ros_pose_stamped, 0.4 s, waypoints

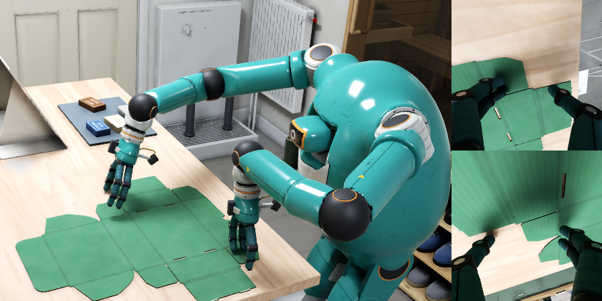R 631 -81 29, 35 21 -91, -8 98 19, 106, tips 0 -62 146, 12 61 146, -12 61 146. L 361 215 24, 0 14 -99, -1 99 14, 69, tips 0 44 144, 12 -42 145, -12 -42 145. Base. Camera 761 1395 900, -25 -86 -44, -97 24 7
right_pose: {position: {x: 0.6310, y: -0.0808, z: 0.0286}, orientation: {x: -0.021, y: 0.978, z: 0.102, w: 0.182}}
right_gripper: {position: 0.1057}
right_thumb: {thumb_x: 0.0000, thumb_y: -0.0621, thumb_z: 0.1455}
right_index: {index_x: 0.0115, index_y: 0.0608, index_z: 0.1465}
right_middle: {middle_x: -0.0115, middle_y: 0.0608, middle_z: 0.1465}
left_pose: {position: {x: 0.3611, y: 0.2146, z: 0.0237}, orientation: {x: 0.003, y: -0.998, z: -0.070, w: 0.000}}
left_gripper: {position: 0.0689}
left_thumb: {thumb_x: 0.0000, thumb_y: 0.0439, thumb_z: 0.1444}
left_index: {index_x: 0.0115, index_y: -0.0421, index_z: 0.1448}
left_middle: {middle_x: -0.0115, middle_y: -0.0421, middle_z: 0.1448}
base: {forward: 0.0000, left: 0.0000, turn_left: 0.000}

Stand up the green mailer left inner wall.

right_pose: {position: {x: 0.6311, y: -0.0807, z: 0.0197}, orientation: {x: -0.020, y: 0.978, z: 0.103, w: 0.179}}
right_gripper: {position: 0.1060}
right_thumb: {thumb_x: 0.0000, thumb_y: -0.0620, thumb_z: 0.1456}
right_index: {index_x: 0.0115, index_y: 0.0607, index_z: 0.1463}
right_middle: {middle_x: -0.0115, middle_y: 0.0607, middle_z: 0.1463}
left_pose: {position: {x: 0.3607, y: 0.2154, z: 0.0169}, orientation: {x: 0.003, y: -0.997, z: -0.072, w: 0.001}}
left_gripper: {position: 0.0703}
left_thumb: {thumb_x: 0.0000, thumb_y: 0.0439, thumb_z: 0.1443}
left_index: {index_x: 0.0115, index_y: -0.0425, index_z: 0.1453}
left_middle: {middle_x: -0.0115, middle_y: -0.0436, middle_z: 0.1454}
base: {forward: -0.0002, left: -0.0002, turn_left: 0.000}
